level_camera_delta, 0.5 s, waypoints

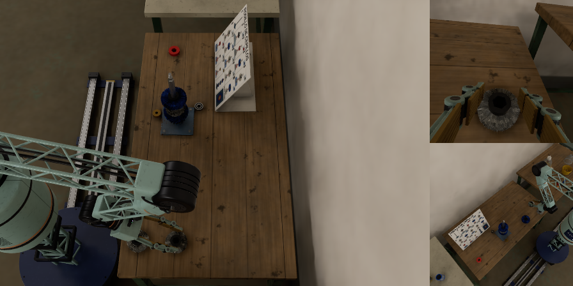R -180 1650 461, 78 60 -14, -17 0 -99, 68. Base. Camera 1712, -1 88 47, 100 1 0

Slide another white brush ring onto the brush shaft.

R499511500500500501500 B500500500
